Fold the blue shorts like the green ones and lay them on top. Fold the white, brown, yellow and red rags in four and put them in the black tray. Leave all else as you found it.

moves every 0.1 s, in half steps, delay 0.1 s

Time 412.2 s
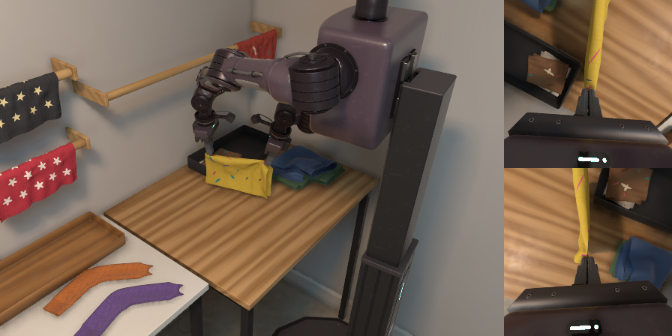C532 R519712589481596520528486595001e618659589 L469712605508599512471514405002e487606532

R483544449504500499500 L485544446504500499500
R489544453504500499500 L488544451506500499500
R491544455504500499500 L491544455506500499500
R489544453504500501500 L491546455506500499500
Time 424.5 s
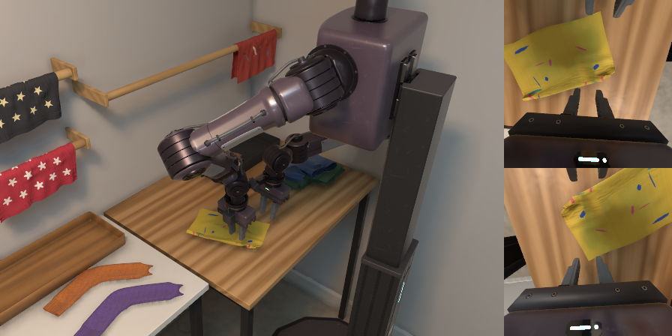C532 R519738554492600500421494562031e607664579 L495738529503599513579506438029e467625463

R499518511500468498500 L543518498500468500500
R498522507500468500500 L542522502502470500500
R499524506502472500500 L540524503501472498500
R501522506500476500500 L536522504501476498500
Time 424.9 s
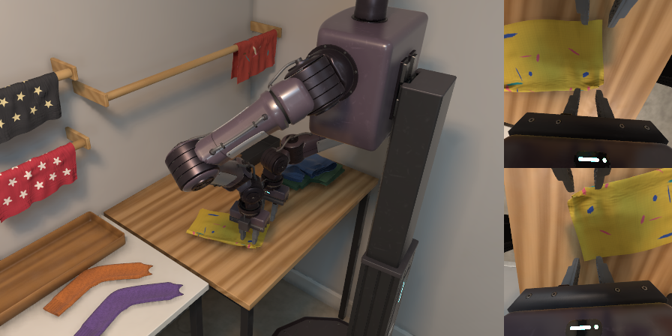C532 R518742556493600499409494541031e605664581 L504742528501599514591505459029e471631462

R501516504500482500500 L528518503502482500500
R500512502500488500500 L519512502500488500500
R500506502500494500500 L510506500500494500500
R500500500500498500500
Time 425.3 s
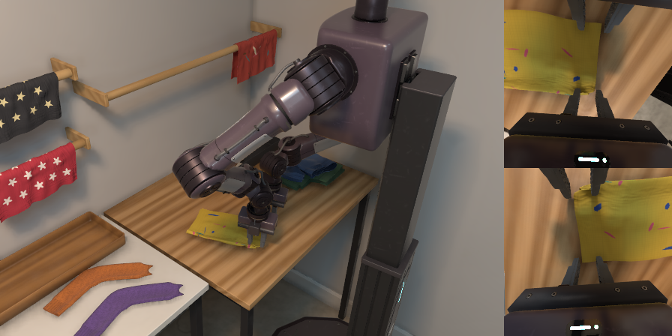C532 R518746557494600498405495529031e602664583 L509746529500599515596505471029e474636463

L502498500
hold
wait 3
L500500502
hold
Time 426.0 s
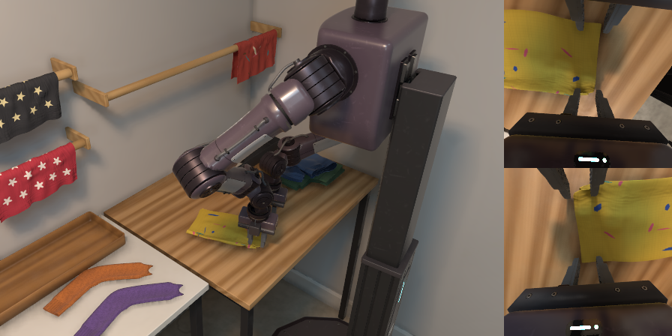C532 R518746557494600498404495529031e602664583 L509746529499599515596505471029e474636463

hold
hold
R502510500 L503508503
R504518499 L504518507
R504520499 L505520505
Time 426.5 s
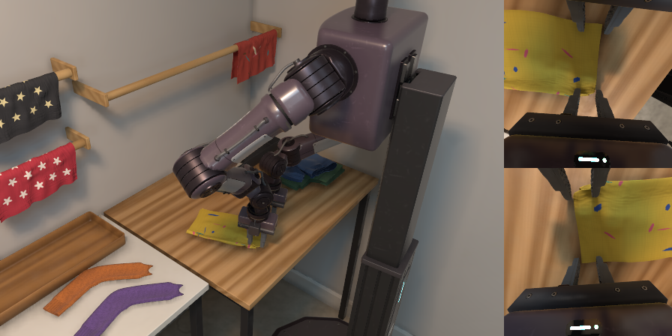C532 R518747557494600498404495529031e601664583 L509747530499599515596505471029e474636463

R502518500 L505516503
R500512500 L502512501
R501504498 L502506500
hold
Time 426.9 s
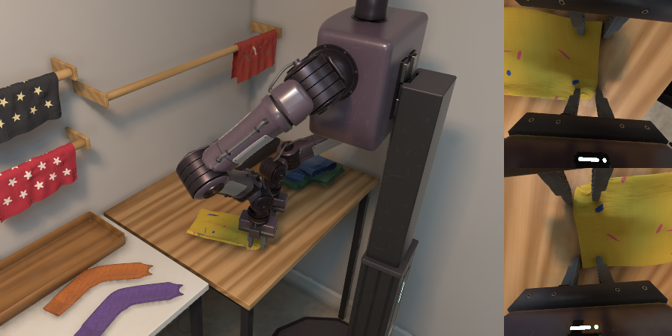C532 R518751557494600498404495529031e600664584 L510750530499599515596505471029e476638465

R502504500
R502504500500500500494 L502504500500500498493
hold
hold
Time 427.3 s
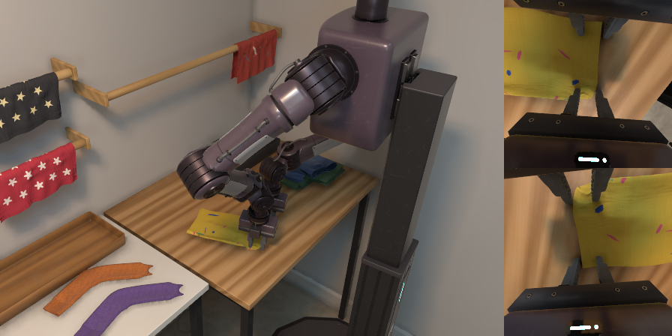C532 R518751557494600498404495529031e600664584 L510750530499599515596505471029e476638465

L502506500500500500504
Le498498507
L503506497
hold
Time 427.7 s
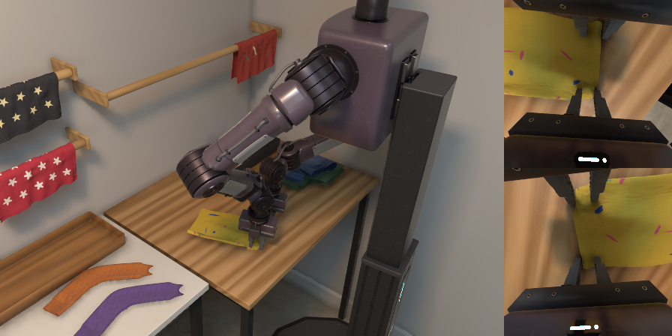C532 R518751556494600498404495529024e600664584 L509750531499599515596506471022e475638466

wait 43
R502502500500500500493 L503506497500500498494
R500502500 L501506498
R499504502500500500490 L500506498500500498490
R497502503 L498506499
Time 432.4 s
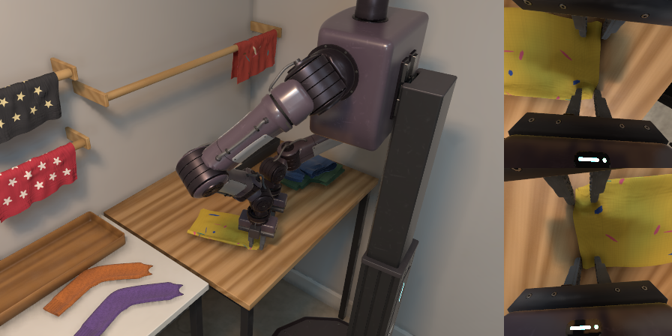C532 R517751556494600498404494529025e600664584 L509750531499599515596505471023e475638466

R497502503 L496506499
R498504500500500498497 L496506499
R499504502 L496506499500500500497
R500504502 L496506499500500500493
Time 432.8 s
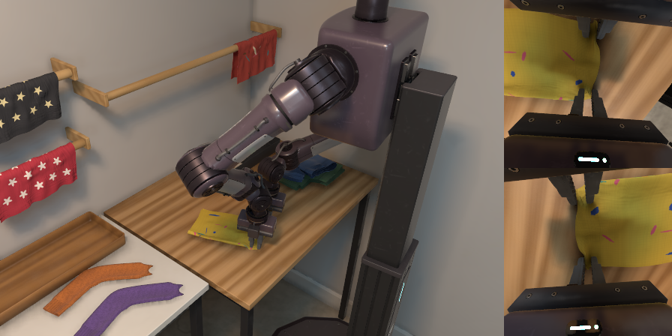C532 R516750557494600498404495529012e599664584 L508750531500599515596505471011e475638466

R500504502
L500506498500500500507
hold
hold
hold
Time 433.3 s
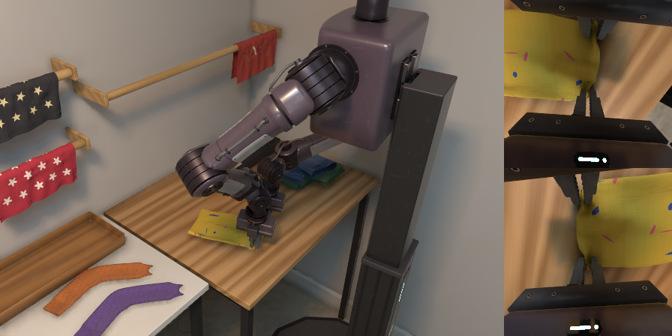C532 R516750557494600498404495529012e598664583 L508750531500599515595505471006e475637466

hold
hold
hold
R499504502500500500494 L496506499498498500493
R497504503500500500494 L494506499498498500493
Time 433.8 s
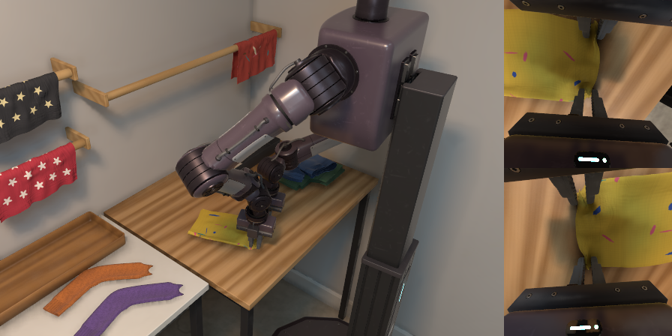C532 R516750557494600498404495529012e598664583 L508750531500599515596505471013e475637466

R499504502500500500494 L495506497500500500493
L497506497500500500495
hold
L501506496
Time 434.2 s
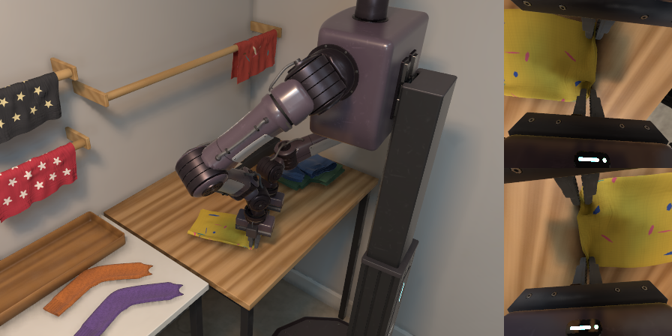C532 R515750557494600498404495529005e598664583 L507750532499599515596505471007e475637466

R502500501 L501502496
R502494501 L499498496
R500486502 L500488498
R499476502 L498476500
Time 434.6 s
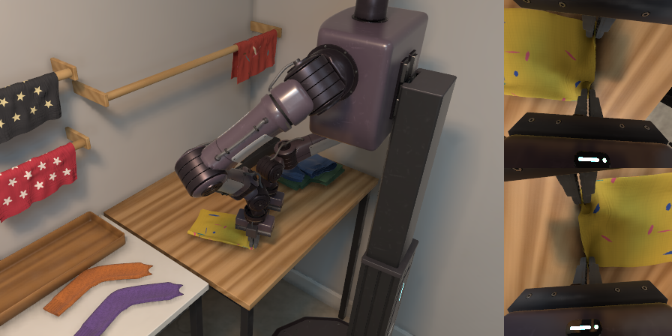C532 R515750557494600498404495529004e598664583 L507749531500599515596505471003e475637466

R497468503 L496468501
R496466501 L494468501
R498480500 L496480501
hold
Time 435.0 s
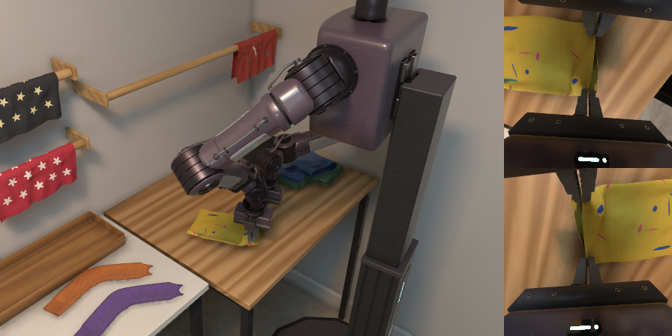C532 R514743558494600498404495529004e599664582 L506743532499599515596505471003e473635464

hold
hold
R502498500
hold
L504500499
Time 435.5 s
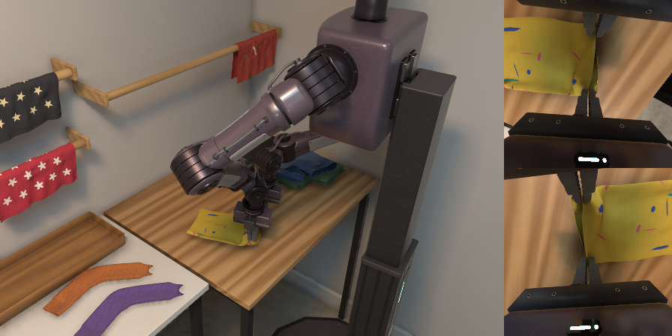C532 R514743558494600498404495529004e599664581 L506743532500599514596505471003e473634464

hold
hold
hold
R506508499 L508506498
R512516497 L511514495
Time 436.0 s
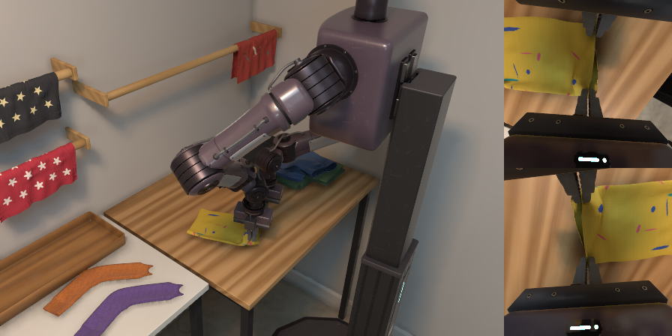C532 R514743558494600498404495529004e600664581 L506743531500599514596505471003e473635464

R514520497 L513520493
R514522497 L513520495500500500511
R512518499 L511514495
R508514500 L508508498500500500521
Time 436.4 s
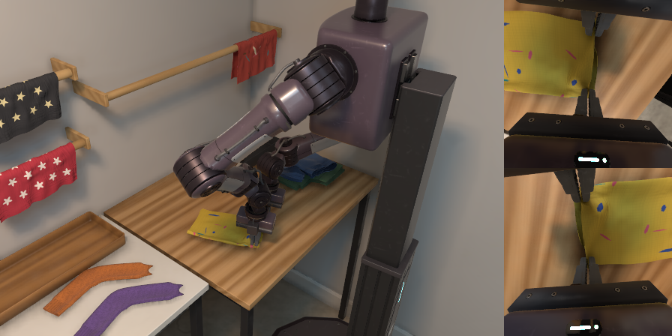C532 R516747557494600498404495529004e600664583 L508747530500599514596505471003e475637464

R504508499 L508504498
L507498496500500500510
L502492493e493492498
L498488490e490486494
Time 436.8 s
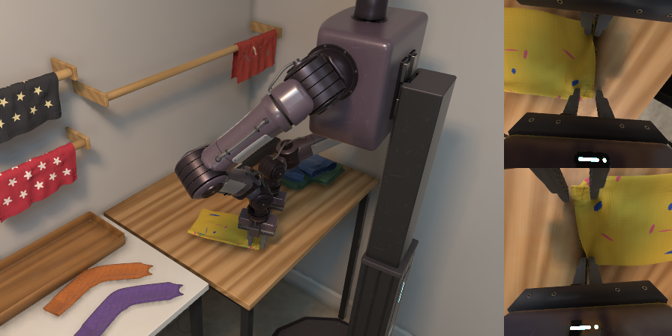C532 R517749557494600498404495529004e600664584 L509748530500599514596504471030e475637464

R502500500 L495486489
L493486489
L496490493
hold
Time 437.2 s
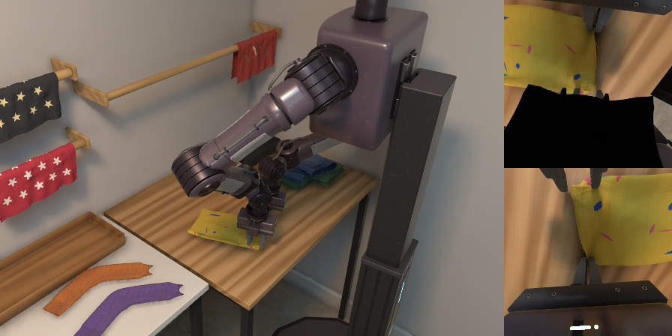C532 R517749557494600498404495529004e600664584 L508745528500599514596504471030e474635462

hold
hold
L507506511497500505500
L509514518496500509500
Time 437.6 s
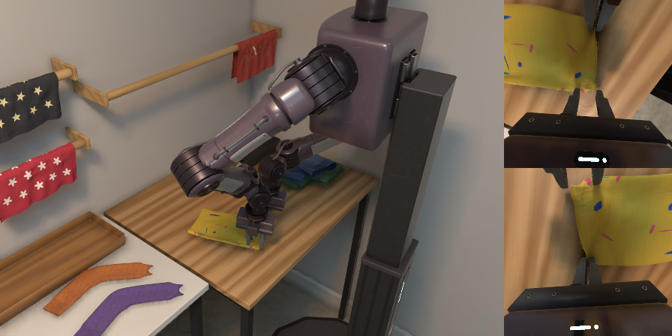C532 R517749557494600498404495529004e600664584 L508745527499599514596505471030e473634461

L508518515496500509500
L504520509496500507500
L503516503
L502512500
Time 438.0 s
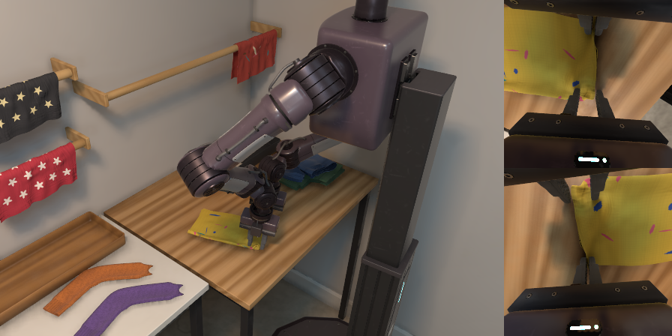C532 R517749557494600498404495529004e600664584 L509750530494599511595509471030e476639467

L501508498
hold
R502500500 L502506500500500500495
hold
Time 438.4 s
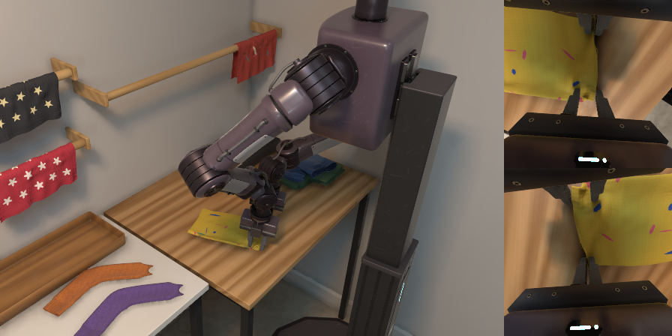C532 R517749557494600498404495529004e600664584 L509750530494599511595509471030e476639468

L502506500500500500492
hold
L498504500
hold
